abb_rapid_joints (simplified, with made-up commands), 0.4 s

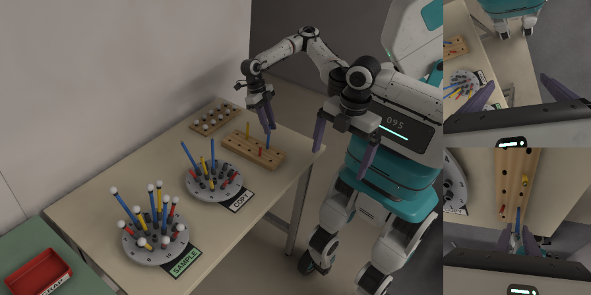R joints 81 123 -86 123 -64 89 78, 178 -427 133, -8 41 -91, -98 -18 0, 30. L joints 129 7 -92 83 -52 97 -102, 372 -29 356, 0 0 -100, 0 100 0, 128. Torso joints 389. Base. Camera 1049 285 988, -50 -57 -65, -75 66 0
T_ROB_R: MoveAbsJ [81.0,123.1,-86.1,123.0,-63.9,89.3,78.1], v10, fine, tool0;
T_ROB_R: g_MoveTo 30.0;
T_ROB_L: MoveAbsJ [128.8,6.6,-92.4,82.5,-51.9,96.9,-102.5], v10, fine, tool0;
T_ROB_L: g_MoveTo 128.0;
Set_torso [388.5];
Set_base [0.0,0.0,0.0];

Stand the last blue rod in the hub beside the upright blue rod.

T_ROB_R: MoveAbsJ [81.2,122.9,-90.0,123.1,-66.2,86.2,77.2], v60, fine, tool0;
T_ROB_L: MoveAbsJ [128.9,6.5,-92.3,82.4,-51.8,97.0,-102.5], v10, fine, tool0;
Set_torso [387.7];
Set_base [-0.1,0.0,0.0];
